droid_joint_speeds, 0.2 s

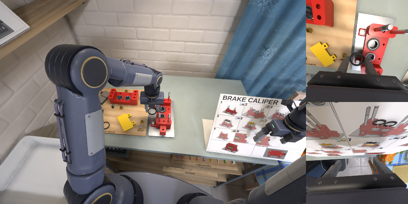R joints -23 20 -61 102 1 56 -42, 382 -419 962, 0 0 -100, 12 -99 0, 100. L joints -27 36 -14 98 -14 53 34, 466 106 918, 0 0 -100, 17 -99 0, 46. Torso joints 493. Base. Head 12 50. Camera 48 15 1502, 62 13 -77, 20 -98 0

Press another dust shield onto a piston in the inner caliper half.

[-0.01, -0.01, -0.01, -0.01, -0.01, 0.01, 0.01, 0.09, -0.43, 0.30, -0.16, -0.22, 0.25, 0.03, 0.57, 0.67, -0.005, 0.000, 0.000, 0.00, 0.00, 0.00]
